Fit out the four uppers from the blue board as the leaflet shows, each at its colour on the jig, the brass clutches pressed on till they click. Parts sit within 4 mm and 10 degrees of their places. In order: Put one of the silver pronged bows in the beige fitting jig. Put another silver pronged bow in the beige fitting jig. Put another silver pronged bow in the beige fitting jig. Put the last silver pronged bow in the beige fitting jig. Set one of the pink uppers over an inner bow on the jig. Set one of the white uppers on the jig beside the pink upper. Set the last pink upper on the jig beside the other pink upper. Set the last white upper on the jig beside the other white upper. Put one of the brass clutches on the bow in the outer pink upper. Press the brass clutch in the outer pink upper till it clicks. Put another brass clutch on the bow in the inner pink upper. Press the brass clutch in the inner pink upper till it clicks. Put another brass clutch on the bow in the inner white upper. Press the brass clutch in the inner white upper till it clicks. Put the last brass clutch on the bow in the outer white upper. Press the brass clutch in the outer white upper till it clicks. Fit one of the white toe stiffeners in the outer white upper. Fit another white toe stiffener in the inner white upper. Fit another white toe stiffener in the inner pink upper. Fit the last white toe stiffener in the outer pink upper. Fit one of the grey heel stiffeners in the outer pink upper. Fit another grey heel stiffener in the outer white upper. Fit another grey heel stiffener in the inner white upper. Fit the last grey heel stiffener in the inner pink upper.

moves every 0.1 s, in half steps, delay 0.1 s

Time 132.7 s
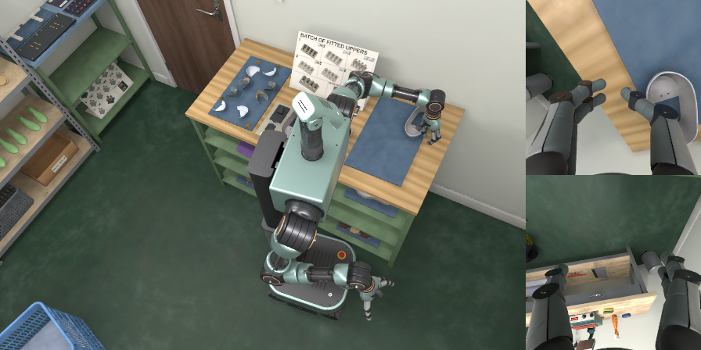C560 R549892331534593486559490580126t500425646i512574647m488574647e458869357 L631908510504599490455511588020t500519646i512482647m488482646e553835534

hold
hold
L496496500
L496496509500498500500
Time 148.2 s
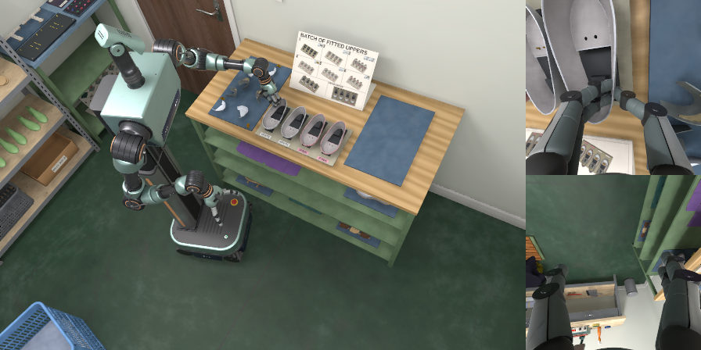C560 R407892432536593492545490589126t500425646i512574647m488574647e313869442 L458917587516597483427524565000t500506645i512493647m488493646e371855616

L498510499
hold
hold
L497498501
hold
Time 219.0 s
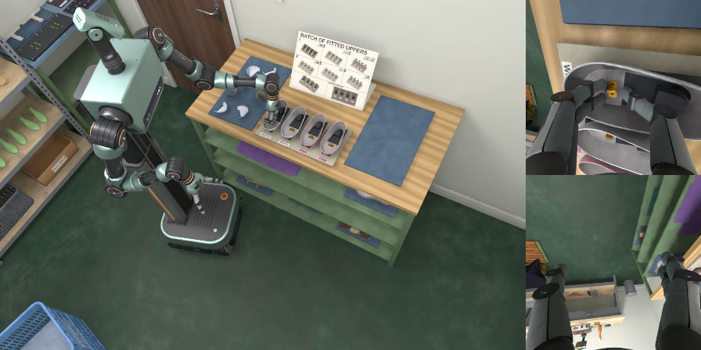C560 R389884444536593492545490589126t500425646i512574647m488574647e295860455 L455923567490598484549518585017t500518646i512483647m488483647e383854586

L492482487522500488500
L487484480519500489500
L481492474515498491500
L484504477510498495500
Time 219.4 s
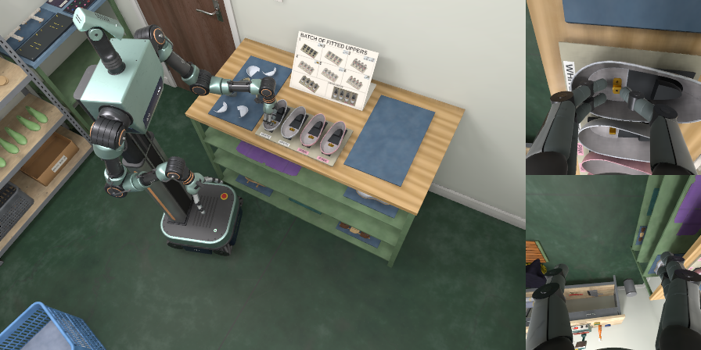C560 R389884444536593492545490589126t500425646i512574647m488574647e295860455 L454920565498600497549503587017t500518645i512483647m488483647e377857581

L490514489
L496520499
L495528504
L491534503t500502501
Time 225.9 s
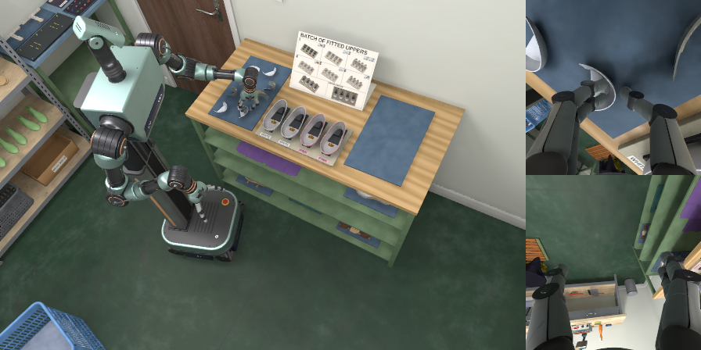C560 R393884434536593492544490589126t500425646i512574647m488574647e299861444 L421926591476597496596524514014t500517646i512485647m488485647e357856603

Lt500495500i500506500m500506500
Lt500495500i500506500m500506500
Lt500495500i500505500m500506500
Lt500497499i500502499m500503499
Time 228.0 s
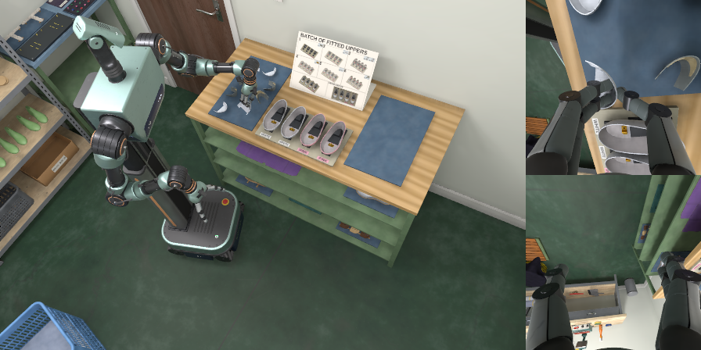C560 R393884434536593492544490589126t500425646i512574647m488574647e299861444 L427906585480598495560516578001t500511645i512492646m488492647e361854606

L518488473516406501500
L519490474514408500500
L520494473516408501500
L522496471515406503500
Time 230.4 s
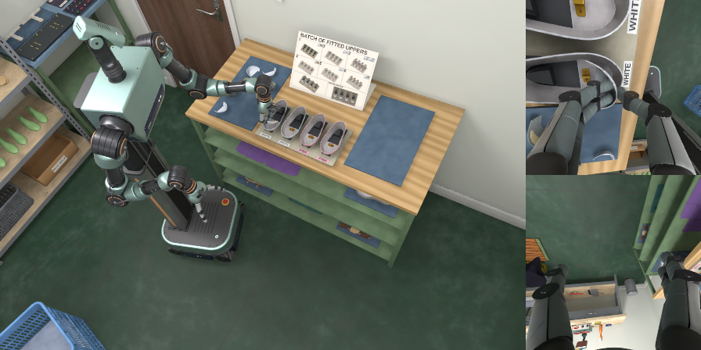C560 R392884434536593492544490589126t500425646i512574647m488574647e298860444 L448911557494599490448488415001t500511645i512492646m488492647e374859577

L500498500
hold
hold
L499500497503496502500
L502502497506492502500
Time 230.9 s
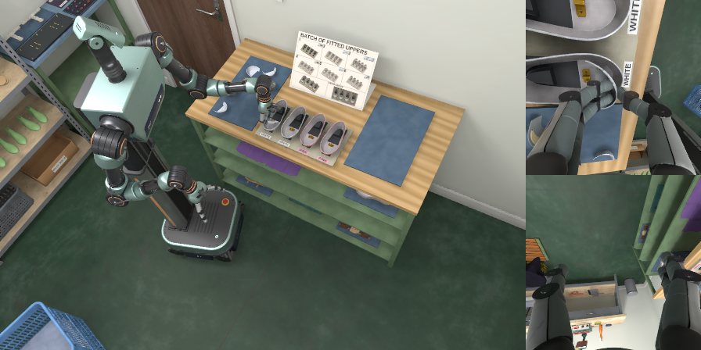C560 R393884434536593492544490589126t500425646i512574647m488574647e298860444 L449911557494599490448488415001t500511645i512492646m488492647e374859576

L506510494508488503500
L506518494509486504500
L503522495508490503500
L499522497503496499500
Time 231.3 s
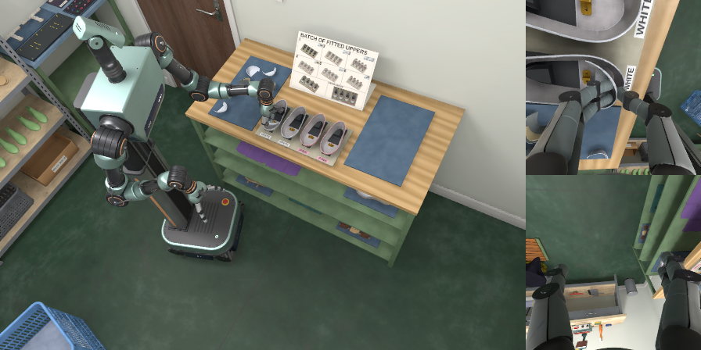C560 R393884434536593492544490589126t500425646i512574647m488574647e298860444 L450914556492600496456492411001t500511645i512492646m488492647e376858573

L497518501
L496514502t500491496i500507497m500508496
Lt500497499i500502499m500503499
Lt500501500i500499500m500499500
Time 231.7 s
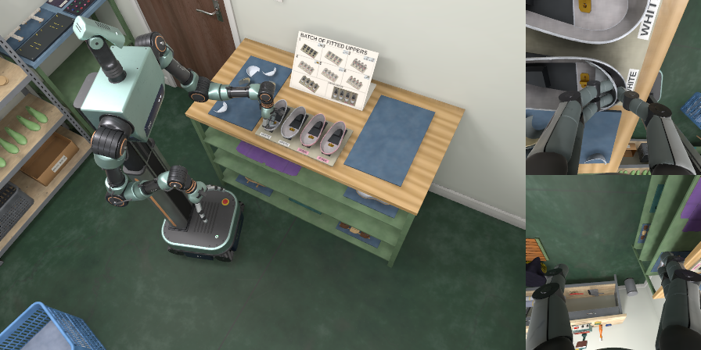C560 R392884434536593492544490589126t500425646i512574647m488574647e298860444 L450918556492600496457493410001t500511645i512492646m488492647e376858572

Lt500502500i500498500m500498500
Lt500503500i500497500m500497500
Lt500504500i500496500m500496500
Lt500505500i500494500m500494500
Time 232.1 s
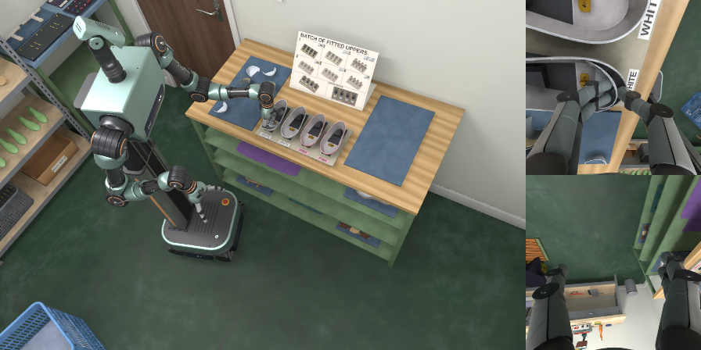C560 R393884434536593492544490589126t500425646i512574647m488574647e298860444 L450918556492600496457493410007t500514645i512490647m488489647e376858572

Lt500503500
Lt500501500m500497500
hold
Lt500504500i500495500m500496500
L497496498t500507500i500493500m500493500
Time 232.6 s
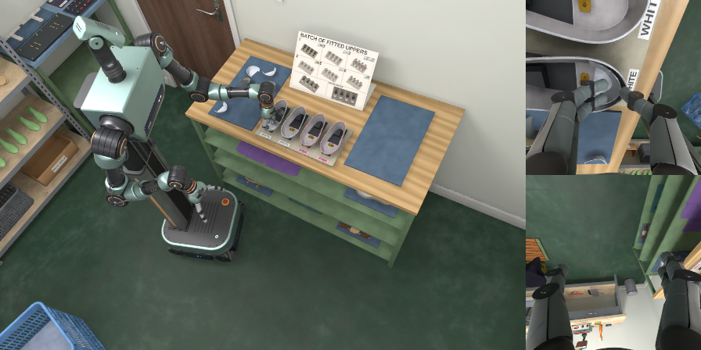C560 R393884434536593492544490589126t500425646i512574647m488574647e298860444 L450918556492600496457493410015t500517645i512484647m488484647e376858572

L494494494
L494492491
L493492493
L493500496498502499500
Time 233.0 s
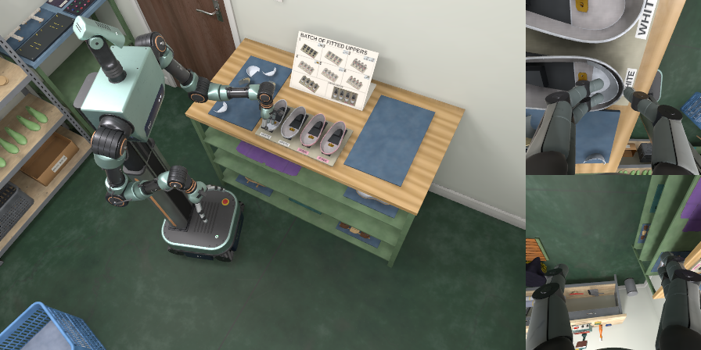C560 R393884434536593492544490589126t500425646i512574647m488574647e298860444 L450917555492600496457493410028t500523645i512478647m488478647e376858571

L496512499496506499500
L496522502492512497500
L495526504491514496500
L492520502492510497500
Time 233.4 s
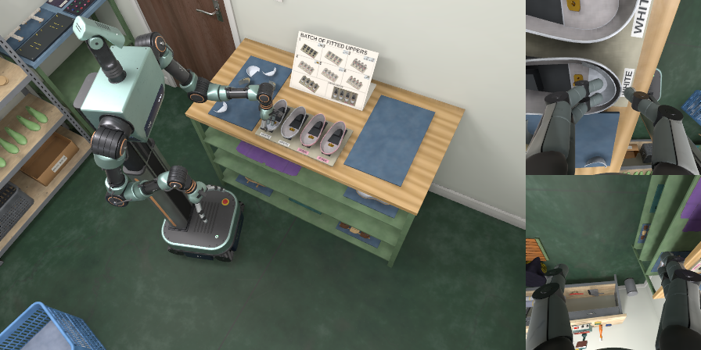C560 R392884434536593492544490589126t500425646i512574647m488574647e298860444 L449919554493600493452491413029t500524645i512478647m488477647e375859572

L492510497495506497500
L493502493
L493500493
hold
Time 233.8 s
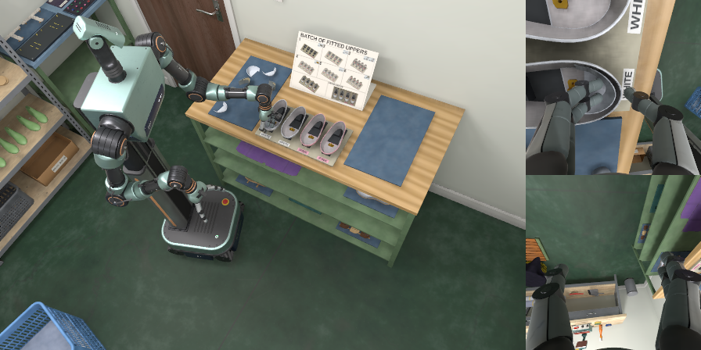C560 R393884434536593492544490589126t500425646i512574647m488574647e298860444 L448922554494599490448488416029t500524645i512478647m488477647e373860573

L498498499
hold
hold
L499488502t500496500i500503500m500504500
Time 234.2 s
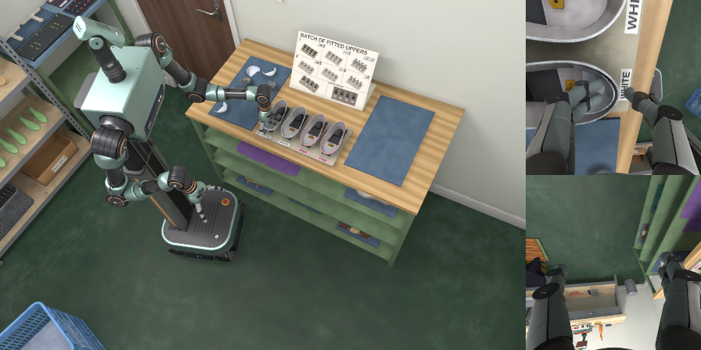C560 R393884434536593492544490589126t500425646i512574647m488574647e298860444 L448922553494599490448488416029t500524645i512478647m488477647e372860573

L499476502t500497499i500503499m500504499
L498466503t500497500i500503500
L494462508502496501500t500497499i500503499m500504499
L479466517504486505500t500493498i500506498m500506498
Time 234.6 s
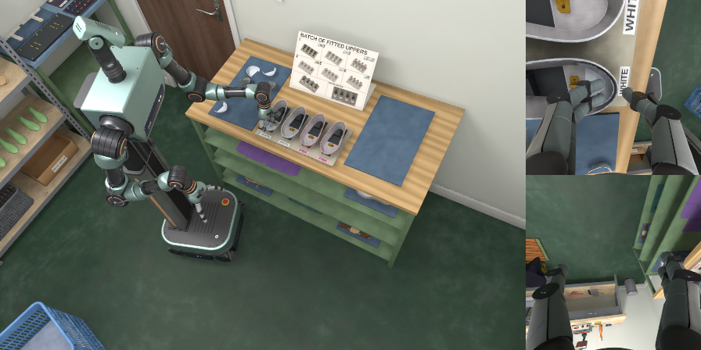C560 R393884434536593492544490589126t500425646i512574647m488574647e298860444 L448917554494599490448488415023t500521645i512480646m488481646e372860573

L461476527506474506500t500499500i500501500m500501500
L439486541510460507500t500495499i500504499m500504499
L425492551514450507500t500503501i500497501m500497501
L410494560516440508500t500503501i500498501
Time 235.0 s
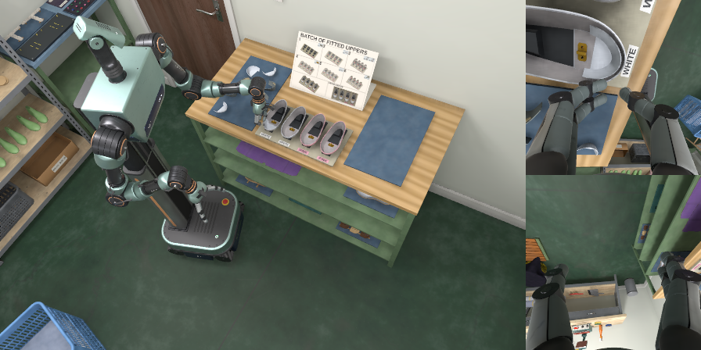C560 R393884434536593492544490589126t500425646i512574647m488574647e298860444 L438913561492600494469492405015t500516644i512484645m488484645e367861578

L404496566519434508500
L399500570522432507500t500502501
L397500569523432505500
L402500565522434503500
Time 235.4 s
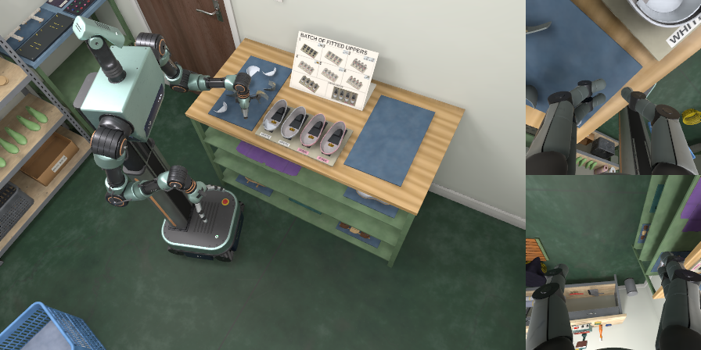C560 R392884434536593492544490589126t500425646i512574647m488574647e299860444 L418913575488599503515505401021t500520645i512481646m488482646e351861591

L407498561521436502500
L419500554519444500500
L428502548517452499500
L444502537514462500500
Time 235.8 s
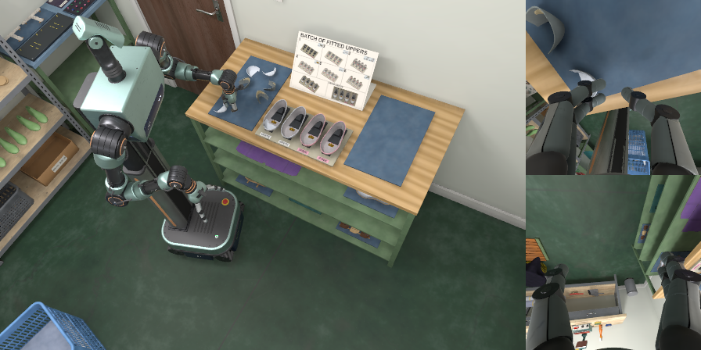C560 R392884434536593492544490589126t500425646i512574647m488574647e299861444 L400913587484598512555519418021t500520645i512481646m488481646e336854607

L457504529512470501500
L473506518508480498500
L483506511504488498500
hold
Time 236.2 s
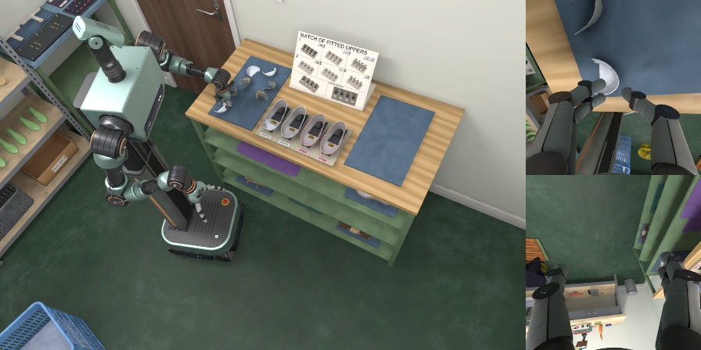C560 R392884434536593492544490589126t500425646i512574647m488574647e299861444 L392914593482597516570524432021t500520645i512481646m488481646e330848615

L497500501
L497498501502500501500
hold
hold
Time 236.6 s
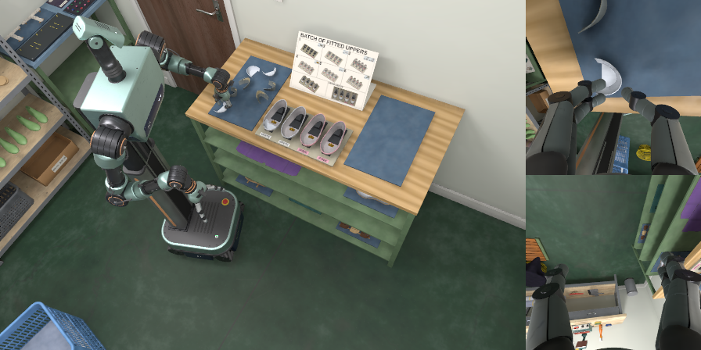C560 R392884434536593492544490589126t500425646i512574647m488574647e299861444 L391914593482597516570524433021t500520645i512481646m488481646e329847616

hold
hold
L501508496
L503516492
L504530491500502500500
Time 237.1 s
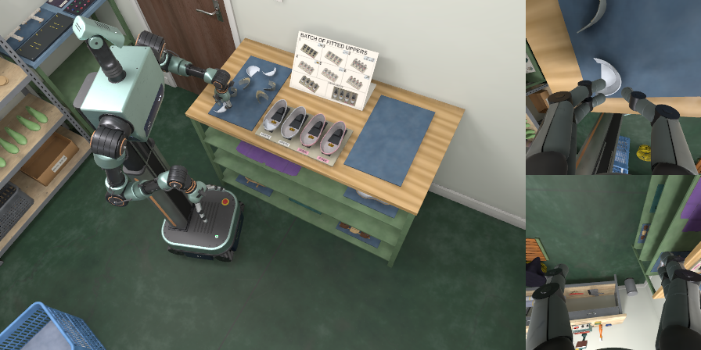C560 R392884434536593492544490589126t500425646i512574647m488574647e299861444 L391916593482597516570524433021t500520645i512481646m488481646e329848615

L502540494
L498538499
L496532502
L495522504499502497500
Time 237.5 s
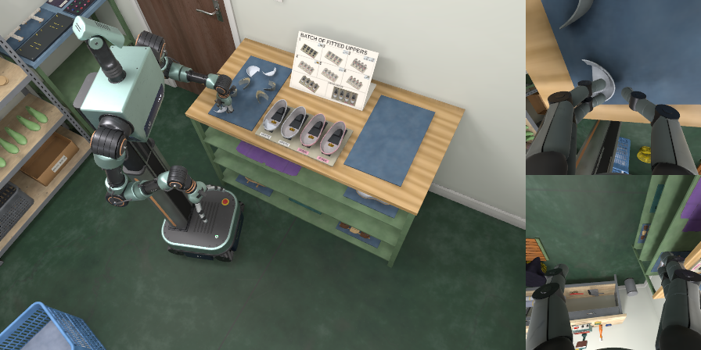C560 R392884434536593492544490589126t500425646i512574647m488574647e299861444 L392923592482597517570525433021t500520645i512481646m488481646e328852608

L496514502
L496508502500500500500
hold
hold
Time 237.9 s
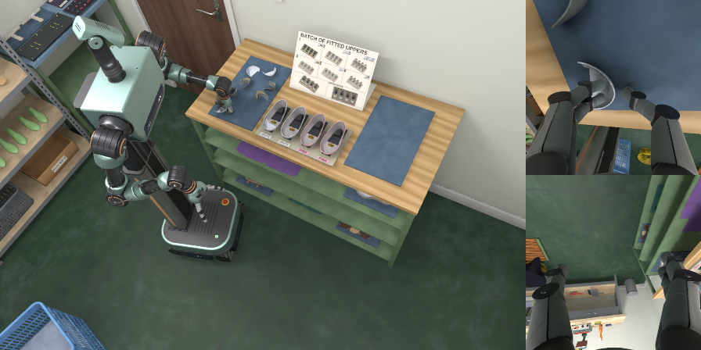C560 R392884434536593492544490589126t500425646i512574647m488574647e299861444 L391926593483597516570524432021t500520645i512481646m488481646e327852607

Lt500496500i500504500m500503500
Lt500495500i500505500m500504500
Lt500495500
Lt500495500i500505500m500504500
Lt500495500i500505500m500504500
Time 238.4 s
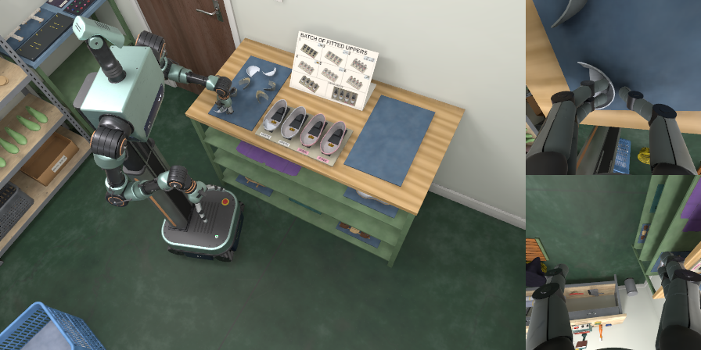C560 R392884434536593492544490589126t500425646i512574647m488574647e299861444 L391926593483597516570524432014t500516645i512485647m488484646e328852607

Lt500495500i500505500m500504500
Lt500495500i500505500m500504500
Lt500499500i500505500m500504500
Lt500497498i500503498m500502499
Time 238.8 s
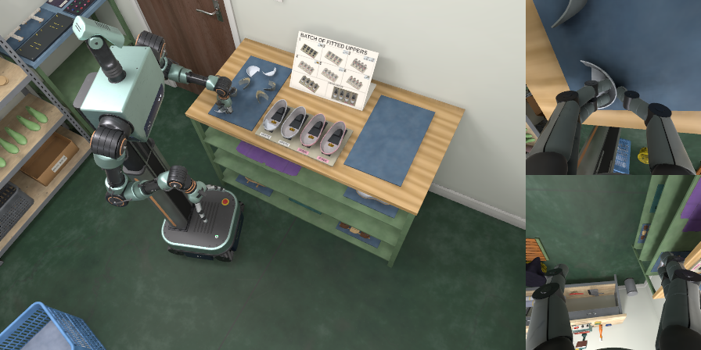C560 R392884434536593492544490589126t500425646i512574647m488574647e299861444 L391926593483597516570524432005t500511646i512490647m488488647e328852607

Lt500492496i500506497m500505498
Lt500487493i500508495m500508496
Lt500487494
Li500509497m500509497
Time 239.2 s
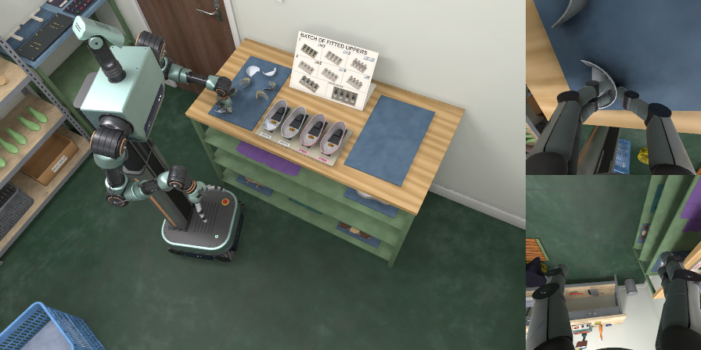C560 R392884434536593492544490589126t500425646i512574647m488574647e299861444 L391926593483597516570524432003t500510645i512491646m488489646e328852607

Li500509497
hold
Lm500509496
hold
L498498499
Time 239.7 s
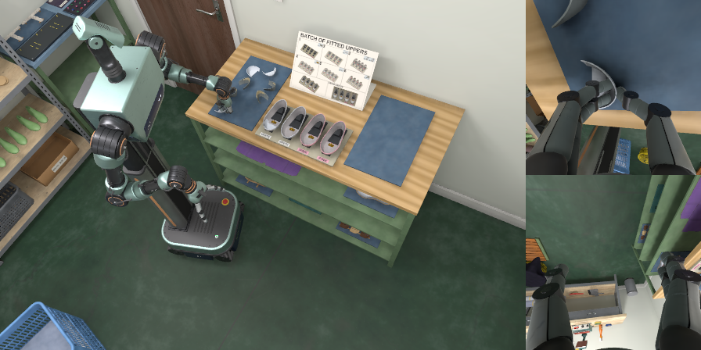C560 R392884434536593492544490589126t500425646i512574647m488574647e299861444 L391926593482597517570524432002t500510645i512491646m488489646e328853607

L498488499
L501480498
L513474492498506499500
L530472479494514501500
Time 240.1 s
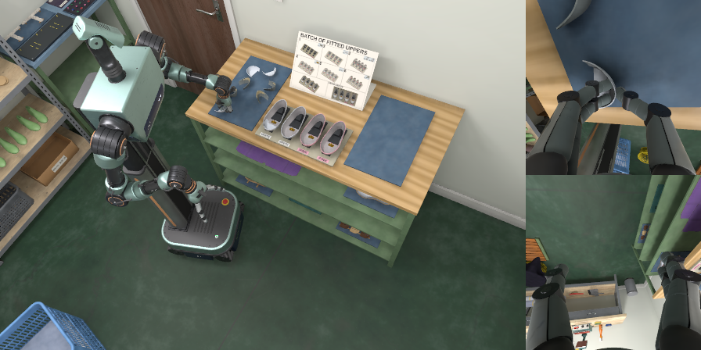C560 R392884434536593492544490589126t500425646i512574647m488574647e299861444 L392924592483597516569524432002t500510645i512491646m488490646e328852608

L553470463492526502500
L572468452489534502500
L588464443487540501500
L597462437486544500500
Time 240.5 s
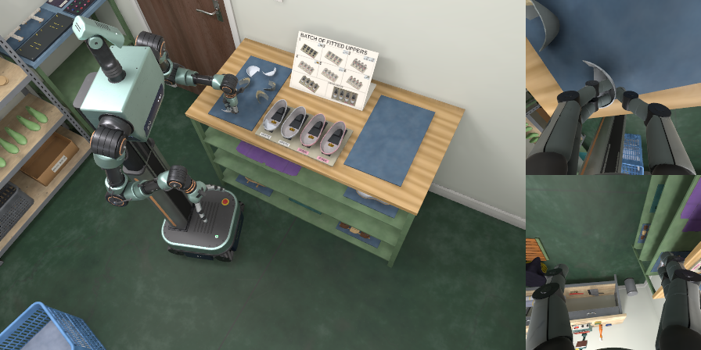C560 R392884434536593492544490589126t500425646i512574647m488574647e299861444 L404917584485598513554519418002t500510645i512491646m488490646e335857602

L598462435487546498500
L599462434487548498500
L599464434487550498500
L602464433486550496500
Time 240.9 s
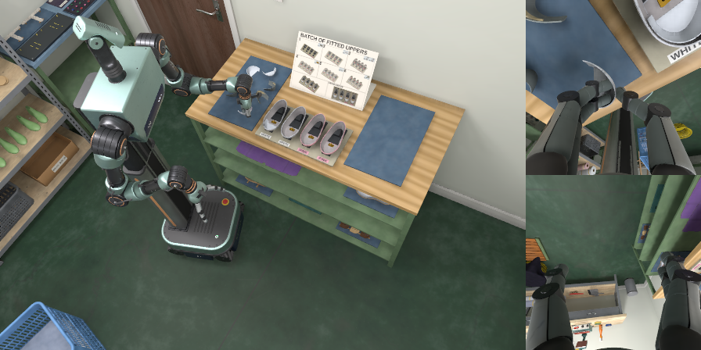C560 R393884434536593492544490589126t500425646i512574647m488574647e299861444 L426910570488599507523510403002t500510645i512491646m488490646e353862586

L601472435486552496500
L603480434485558497500
L602486436485560497500
L599492441486558496500
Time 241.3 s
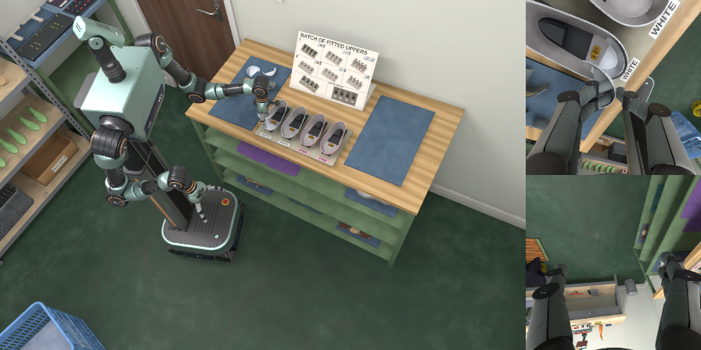C560 R393884434536593492544490589126t500425646i512574647m488574647e299860444 L448905556491600501483500401002t500510645i512491646m488490646e373859572

L591498445486552496500
L579506454489542495500
L561516466489528495500
L544526477489514498500
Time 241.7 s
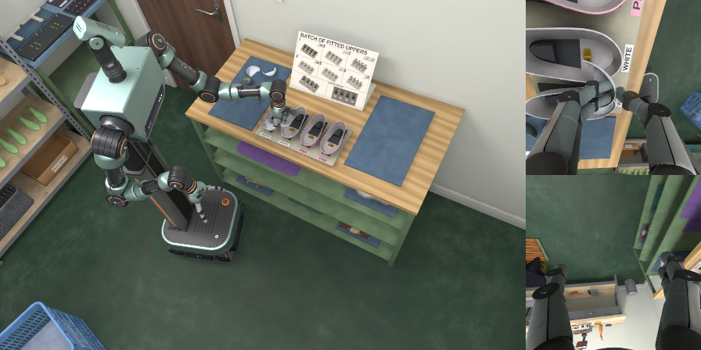C560 R393884434536593492544490589126t500425646i512574647m488574647e298860444 L467905545493600495450492414002t500510645i512491646m488490646e391850563

L525524488492504497500
L513516494
L503510499498498499500t500489496i500510496
L500502500
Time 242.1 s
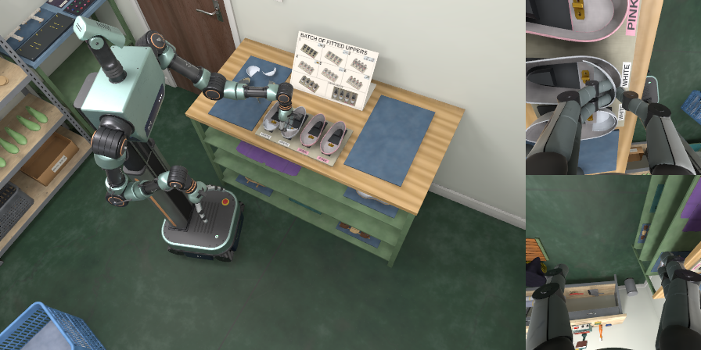C560 R393884434536593492544490589126t500425646i512574647m488574647e298860444 L472910542494599491447489416002t500510645i512491646m488490646e397845561

hold
hold
hold
L497506501503496499500
L496514499506494502500
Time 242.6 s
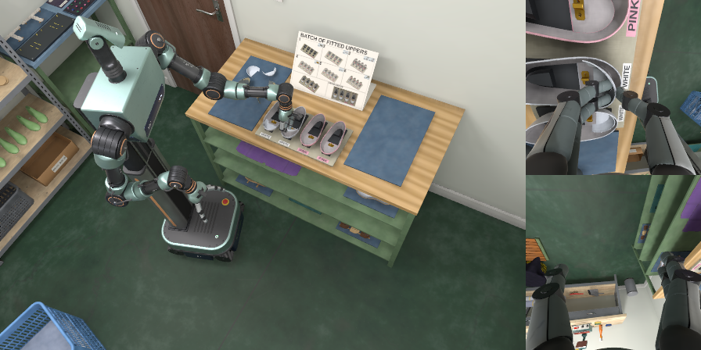C560 R393884434536593492544490589126t500425646i512574647m488574647e298860444 L472911542494599490448488415002t500509645i512491647m488489646e398844561

L494522498506496502500
L496524499
L497524501500498500500
L499518502t500492496i500508496m500507497
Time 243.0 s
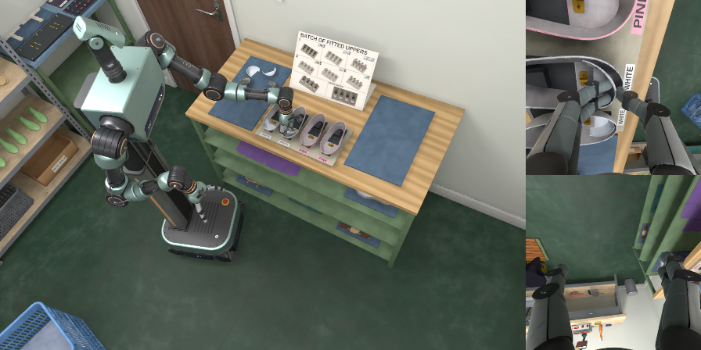C560 R393884434536593492544490589126t500425646i512574647m488574647e298860444 L472916542493600494450491414002t500509645i512491647m488489646e398844560

Lt500497499i500503499m500502499
L497500501t500501500i500499500m500499500
Lt500502500i500498500m500498500
Lt500503500i500497500m500497500
